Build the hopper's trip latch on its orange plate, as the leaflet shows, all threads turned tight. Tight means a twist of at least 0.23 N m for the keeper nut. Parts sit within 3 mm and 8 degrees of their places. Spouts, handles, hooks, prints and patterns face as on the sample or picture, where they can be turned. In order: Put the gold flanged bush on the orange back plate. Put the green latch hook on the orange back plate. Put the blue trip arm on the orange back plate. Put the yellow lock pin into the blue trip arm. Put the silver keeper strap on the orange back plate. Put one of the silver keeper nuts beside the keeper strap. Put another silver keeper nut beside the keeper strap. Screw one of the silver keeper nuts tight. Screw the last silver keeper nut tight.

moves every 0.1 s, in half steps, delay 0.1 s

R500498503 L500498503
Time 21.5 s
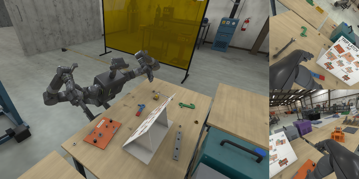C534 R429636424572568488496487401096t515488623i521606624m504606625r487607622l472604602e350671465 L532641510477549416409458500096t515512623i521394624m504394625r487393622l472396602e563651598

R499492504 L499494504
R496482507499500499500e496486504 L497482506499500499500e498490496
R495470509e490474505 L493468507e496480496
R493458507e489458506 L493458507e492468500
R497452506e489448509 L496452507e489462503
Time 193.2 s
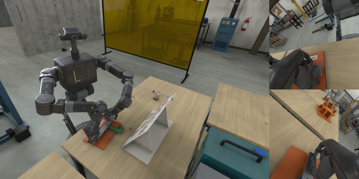C534 R447697393500600500452500412005t517533606i519560608m506545563r490542556l478541551e383633402 L467697438500600500600500502005t518468606i518440608m507455562r490457556l478459551e494645511

R501500501500468500500t500499500i500501500 L500500503500468497500t500501500i500499500
R501500501500446500500t500498500i500502500 L500500503501444499500t500502500i500498500
R500498500500426500500t500497501i500502500 L502498504500426500500t500503501i500497500
R500496500500412500500t500496501i500503499e429482480 L502498504499412499500t500503501i499497500e541488569
R497496500499408499500t500495500i500504499 L500496503499408499500t500505500i499496500e537466563
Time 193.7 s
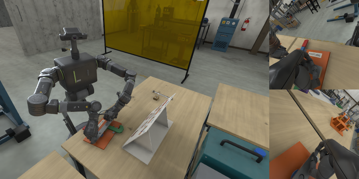C534 R448697393500600500505501400009t517530607i519563608m506545562r490542556l478541551e372631398 L467697438501600501584499554010t518471607i518437608m507455562r490457556l478459551e502645524

R497498500499416499500 L500496503499416501500t500502499
R500498500500422500500t500499499i499502500m500499504r500498502l500500502 L500498503499422501500i500497500m500501502r500501502l500501501e517456532
R501498499500428500500t500501500m500499506r500499506l500499503 L501498501500426500500i500499500m500501506r500502504l500501503
R501496499501430499500m500501507r500499506l501498506 L500498503500430500500m499500507r500504505l501502506e503458503
R500498500501430499500m500500506l501498505e457492500 L499498504499430501500m500500506r500502506
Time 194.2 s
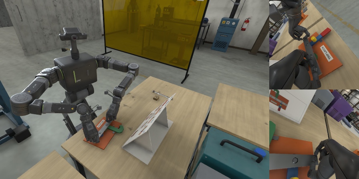C534 R448697393499600500570501428013t517527606i518567608m506544568r490540561l478540554e354630396 L468697438501600501528499596013t518473606i517433608m507456567r490459559l478460554e506634531

R500496500500430500500m500500505r500500502l500500503e465480501 L500498503499430501500m500500506r500500504
R500498503500434500500m500499504r500500502l500500502 L500498503500432500500r500499503l500500502
R503498503501436499500r500500502l500500502 L501496501500434500500m500500503r500500502l500500502
R501498501500438500500r500500502 L501496501500436500500r500500502
R501496499499438499500m500500501r500500502 L499498501500436500500r500500502l500500502
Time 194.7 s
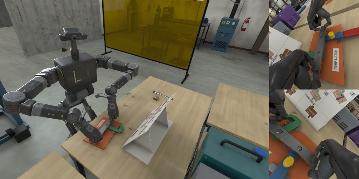C534 R448697392499600500598501482012t517528606i518567608m506543574r490540565l478539559e349627396 L468697438500600501466499594013t518473606i517433608m507456574r490460564l478461558e504635526

R501496501499436499500 L497498503500436500500e478506456
R502498504500436500500e511538499 L499498504500436500500
R503498505500434500500e521556500 L500498503500436500500l501500500
R502500504500422500500e537570504 L500500503500424500500
R502498504500408500500i500499500 L500500503501410499500i500501500
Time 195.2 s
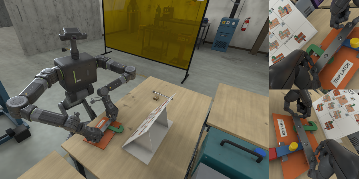C534 R449697392500600500590500543012t517528606i518567608m506543574r490540566l478539559e354638396 L468697438499600500417499556013t518473606i517433608m507456574r490459566l479461559e497637514

R500498506500406500500t500505500i500495500 L497498503501406499500t500495500i501505500e447520434
R502496504499414499500 L497498506500414500500e450494439
R500496506499432499500i500495500 L499498504500434500500i501506500e462478455
R500496506500456500500i500495500 L500496503500458500500i500506500
R499496504499484501500t500497500i501495500 L500496503500484500500t500503500i500503500
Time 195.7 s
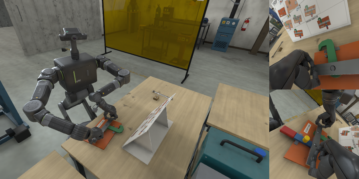C534 R449697393500600501543499590006t517532607i518561608m506543574r490540566l478539559e371642399 L467697438499600500400499492006t518469607i518439609m507456574r490459566l479461559e487637501

R500498503499508501500t500498499i500499499 L500498503500508500500t500500499i500502498
R499498501499534501500t500502498i500497498m500500499r500500499 L500498503500536500500t500496497i501504496m500500497r500500497l500500498
R497498500500560500500t501506497i501495496m500500497r500500497l501500497 L499498501500560500500t500493497i501507496
R497498500499580499500t501507497i501493496 L499498501500578500500m500500497r500500497l501500497e541474544
R497498500499592499500t501507498i502492496m500500497r500500497 L501498501500590500500t500494498i501509497m500500497r500500497
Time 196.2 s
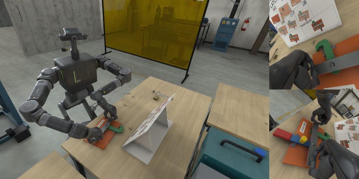C534 R449697393500600500574500567005t518532606i518560608m506544572r490540564l479539557e360642397 L467697438500600501405499530005t518468606i518440608m507456571r490459563l479461557e492634507

R497498500500592500500m500500497r500500497l501501498e432470495 L500498503500592500500i502509496m500500497l501499498
R497498503500584500500i502491496m500500497l501501498 L500498503499584501500m500500497r500500497l500500498
R497498503500576500500m500500497r500500497l500500498 L500498503499576501500m500500497l500500498
R496498504500572500500m500500497l500500498 L499498501499572501500m500500497r500499497l500500498e527490548
R497498506500570500500m500500497r500501497l500500498e490474499 L499498501500570500500
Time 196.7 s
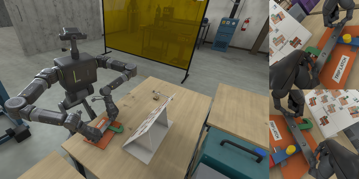C534 R448697392499600500600501498005t518532606i519560608m506544568r490540560l479540554e348635396 L468697438500600501452499588005t518468606i519440608m507456566r490459559l479460554e502630522

R497498506499568499500 L499498501500568500500t501494497m500500497r500499497l500499498
R497498506499568499500m500500497r500501498l500501498 L499500501499566501500
R500500506500568500500 L499500501499566501500
R500498506500566500500m500501498r500501498e531500498 L499500501500566500500m500499499r499499499l500499499
R500498506500566500500 L499500501500564500500
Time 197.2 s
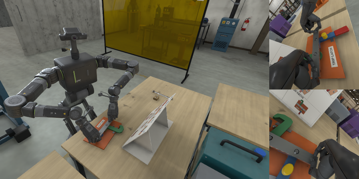C534 R447697392500600501580500440005t517532606i519560608m506544564r490541557l478541551e350633396 L468697438500600501513499599005t518468606i519440608m507456563r490458557l478459552e505628529

R500498506499564501500 L499498501499564499500
R500498506499564501500 L499498501497564500500
R502498507499566501500 L499498501499566501500e495564493
R502498507499570501500 L499498501500570500500e488582484
R503498505500584500500e580506513 L499498501500586500500e472588462
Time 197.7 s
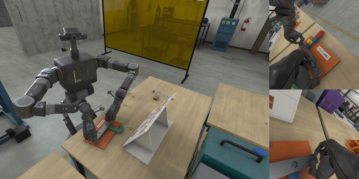C534 R447697393500600500530500405005t517532606i519560608m506545563r490542556l478541551e363635396 L467697438500600501567499574005t518468607i519440608m507455563r490458556l478459551e504639528

R502500507500596500500 L497500503500598500500
R503498505499594501500 L497500503499596501500
R503500505500582503500e578506524 L497500503500582500500
R503500505499558501500e556486518 L497498503499558499500
R502498504499534501500t501505498i501493497r500501500l500501500e533480511 L499498504499534499500t500495498i501506497
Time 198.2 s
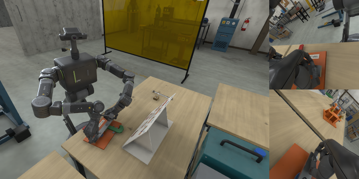C534 R447697393500600500457500410005t517532606i519560608m506545563r490542556l478541551e382636401 L467697438500600500600500508005t518468607i519440608m507455563r490458556l478459551e494647512

R502498504500506500500t500502499i500498499l500501500 L500498503501506499500t500498499i500502499
R503498503500484500500t500499500i500501500r500499500l500499500 L500498503501482499500t500501500i500499500
R501498501500456500500t500498500i500501500r500499500l500499500 L500498503500456497500t500502500
R500498500499432501500t500497501i500502500e452482484 L500500503500432497500t500503500i500498500
R499498501499414501500t500497501i500502500 L502500504499414499500t501503501i500497500
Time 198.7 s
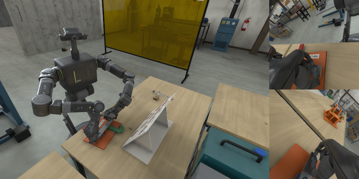C534 R447697393500600500481500402008t517531606i519562609m506545563r490541556l478541551e377633399 L467697438501600501595499533008t518470607i519439608m507455563r490458556l478459551e498647518

R499496501500406500500t500495500i500506499m500500502r500500501l501500501 L502498504500406500500t500505500i499494500m500501502r500501501l500501501e538486569
R500498500500410500500i499505499m500499506r500499502l501498503 L500498503499410501500i499494499m500501506r501503503l500501504
R500498497500416500500t500499499i499503499m500498507r500499506l501499505e429490490 L501496501499416501500t499501499m500502507r500501506l500501503
R501498499500420500500i499500500m500499507r500499505l500499504 L500498503500420500500i499499499m500501507r500501505l501501506e513482525
R500496500501424499500t500501500m500500505 L500498503500422500500m500500506
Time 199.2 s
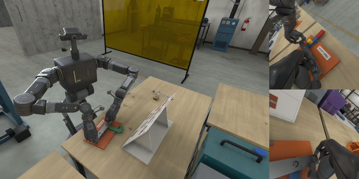C534 R448697393499600500559500419013t517527606i518567608m506543570r490540561l479539555e358630396 L468697438501600501542499591014t518474606i518432608m507457570r490460561l478460555e505642532

R500496500501422499500r500500502l500500502e452492500 L500498503500422500500i500501500r500500502l501501504
R500498500500424500500m500501502r500500502 L500498503500422500500r500500502
R500498500500430500500e480486501 L500498503500428500500r500500502
R501498501501434499500m500500501r500500502l500500502 L501498501497432500500r500500502
R503496500501436499500r500500502 L501498501499434499500r500500502
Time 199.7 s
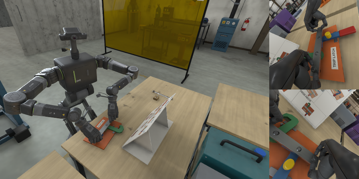C534 R448697393499600500596501474013t517527606i517567608m506544574r490540564l478539558e349627396 L468697438500600500475500597013t518473606i518433608m507457574r490460565l479461559e504643529

R501498501499436499500 L500498503500434500500
R501498501499434499500l501500501 L499496504500434500500
R503496503500434500500e517550499 L499498504500436500500
R503496505500430500500e526568501 L499498501500432500500
R500500506500418500500e544568505 L499498501501418501500e457510437
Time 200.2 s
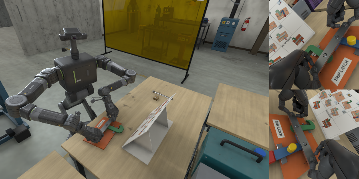C534 R449697392500600500594500534013t517527606i517567608m506543574r490540566l479539559e352637396 L468697438500600500423500564013t518473606i518433608m507457574r490460566l479461559e498647518

R500498506500410500500t500503500i500496500 L497498503503410500500t500497500i500503500e452496430
R500498506500412500500t500505500i500495500 L497500506501414499500t500495500i500505500e454468432
R502496504499422499500i501495500 L499498504501424499500e460450443
R502496504499444499500i501495500 L500496503500446500500i501505500e469456459
R500498506500468500500i501495500 L500496503500468500500t500498500i501505500e482470476
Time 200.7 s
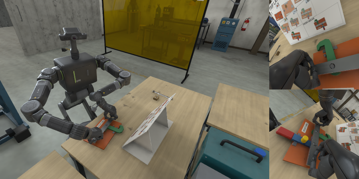C534 R449697393501600501549499587006t517531607i518562608m506543574r490540566l479539559e369643398 L467697438500600500400500499007t518469606i518438608m507457574r490460566l479461559e487640502

R499498504499486501500t500497500i500499500 L499498504500486500500t500501500i500501500
Rt501501499i500498498m500500499l500500499 Lt500500499i500502499r500500499
Rt501505497i501495496m500500497r500500497l500500497 Lt501496497i501504497m500500497r500500497l500500498
Rt501507497i501493496 Lt500494497i501507496l501500497
Rm500500497 Lm500500497r500500497
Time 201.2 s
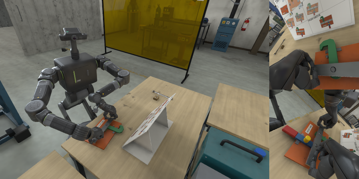C534 R449697393500600500543500590005t518532606i518560607m506543572r491540564l479539557e371643399 L467697439500600500400500493005t518468605i518439607m507456571r490460564l479461558e486639501

Rt500506498i501491497m500500497r500500497l501501498 Lt500494498i501508497m500500497r500500497l501499497
R499496501500506500500m500500497l501501498 L499496501500506500500m500500497e501488501
R499498501500516500500i502491496m500500497r499500497l501501498 L499496501500516500500m500500497r500500497l500500498e504472501
R497498500500536500500t501507496m500500497r499500497l500500498 L500498500500536500500i502509496m500500497r500499497l500500498
R497498500500560500500 L500498500500558500500e530472530
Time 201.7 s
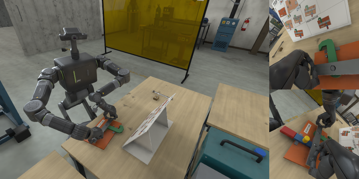C534 R449697393500600500555500583004t517532606i519560608m506544567r490540560l479540554e367643398 L467697439500600501400500506005t518467606i518439608m507456567r490460560l479460554e488635502

R497500500499578501500m500500497r500501497l500500498 L501498501499576501500m500500497r500499498l500499498
R497500500500590500500e423482493 L501498501499590501500
R496498502500590500500 L500498500499590499500t501494497m500499498r500499498l500499498
R496498502500582500500t500506497m500501498r500501499l500501499 L500498500499582499500
R497500503500574500500e469470499 L500498500499574501500
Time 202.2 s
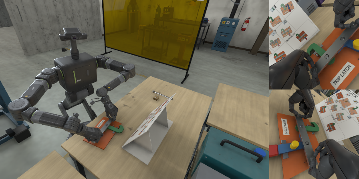C534 R448697392499600500598501522004t518533606i519560608m506544564r490541557l479541552e350638396 L468697438500600500432500574005t517467606i519440608m507456564r490459557l478459551e499630517

R497500503500572500500 L500498500499570501500m500499499r499499499l500499499
R496500504500570500500m500501499r500501499l500501499e493474499 L499498501500568500500
R496500504500568500500 L499498501500568500500
R497500506500568500500 L497498500500568500500
R499498504499568499500 L497498500500568500500
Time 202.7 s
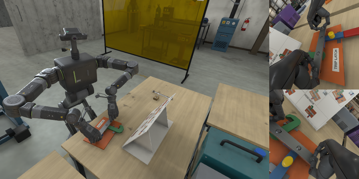C534 R448697392500600501591501459005t517533606i519560608m506545562r490542556l478542551e348633396 L468697438500600501490499600005t518467606i519440608m507455563r490458556l478458551e505628528

R499498504499568499500 L499498501500566500500
R499498504499566501500e541502499 L499498501499564501500
R499498504499564501500 L499498501499564501500
R500498506499564501500 L497498500499564499500
R500498506500566500500 L497498500499566499500e495566493
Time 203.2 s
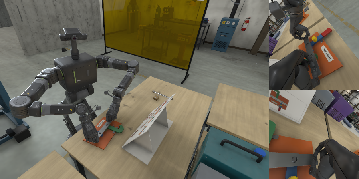C534 R447697392500600500551500414005t517533606i519560609m506545562r490542556l478542551e358635396 L468697438500600501548499588005t518468606i519440608m507455563r490458556l478458551e505631529

R500498506500570500500 L497498500499572501500e486588482
R500500506501584501500 L497498500500584500500e471588458
R500500506501596501500 L496500502500596500500
R502498504500592503500e585512522 L497500503500594500500
R502500504499578501500e572498522 L497498503500580500500
